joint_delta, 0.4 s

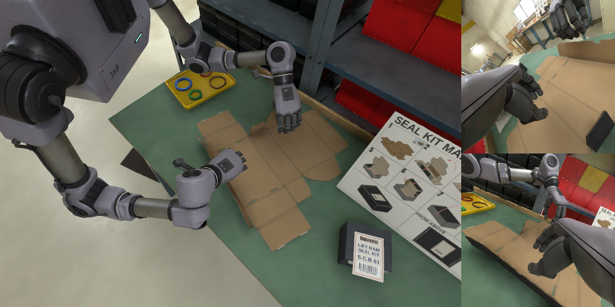R joints -12 10 115 -122 82 134, 315 -70 138, -12 32 -94, 55 81 21, 31, tips 15 23 125, 22 69 125, 5 70 125, -13 69 122, -33 72 110. L joints 9 12 97 -129 85 117, 452 122 134, 7 -10 -99, -37 92 -12, 28, tips 15 -25 125, 22 -68 125, 5 -68 125, -13 -69 122, -33 -69 110. Torso joints 588. Base. Camera 475 -432 841, -19 49 -85, 96 26 -6

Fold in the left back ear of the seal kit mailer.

R479526485542426617486t501514497i500492498m500496499r500499500l500497500 Lt500500500i500499500m500500500r500499500l500500500 B500500500
